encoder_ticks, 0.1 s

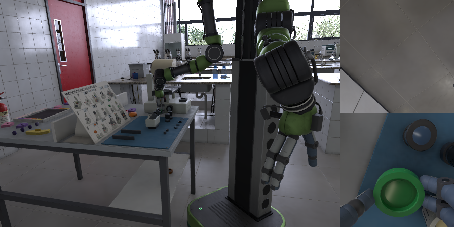R joints 42 -18 93 -41 -62 -101, 240 -449 57, 0 0 -100, 28 96 0, 47, tips 0 -31 144, 12 33 146, -12 32 146. L joints 41 33 50 -27 -113 -45, 443 594 175, 0 0 -100, -100 0 0, 126, tips 0 75 145, 12 -74 147, -12 -74 147. Torso joints 819. Base. Camera 889 856 438, -47 -84 -27, -87 50 -4
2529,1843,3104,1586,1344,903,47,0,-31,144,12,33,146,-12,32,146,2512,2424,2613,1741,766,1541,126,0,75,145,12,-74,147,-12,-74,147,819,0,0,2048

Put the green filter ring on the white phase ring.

2597,1830,3238,1625,1265,779,32,0,-10,138,12,15,142,-12,14,142,2512,2424,2612,1741,766,1541,126,0,75,145,12,-74,147,-12,-74,147,819,0,0,2048
